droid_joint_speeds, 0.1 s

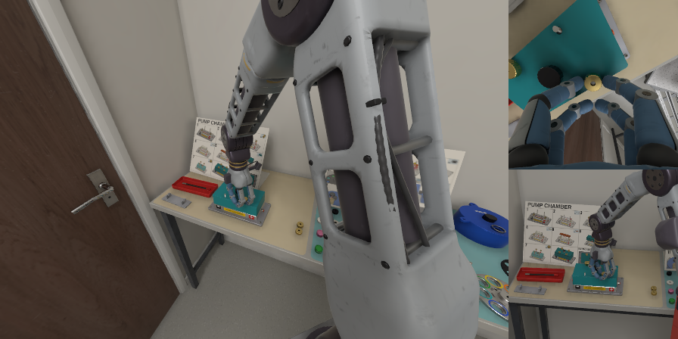R joints -8 23 115 0 42 169, 761 63 100, 1 0 -100, -95 -32 0, 25, tips 18 -20 147, 18 21 147, -18 9 143, -18 -8 143. Torso joints 410. Base. Head -18 33. Camera 297 162 541, 80 -26 -54, -31 -95 0

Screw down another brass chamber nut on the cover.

[0.02, -0.03, 0.05, 0.01, -0.02, -0.89, 0.74, 0.000, 0.000, 0.000, 0.000, 0.000, 0.000, 0.000, 0.038, 0.015, 0.000, -0.040, 0.015, 0.000, 0.000, 0.000, 0.00, 0.00, 0.00]
